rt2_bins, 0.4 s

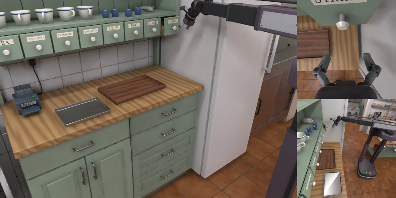R 62 -963 368, 14 -57 -81, -97 -23 -1, 70. Camera 870 401 672, -34 -82 -46, -92 38 -1

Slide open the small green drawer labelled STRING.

0 128 127 128 128 128 128 77
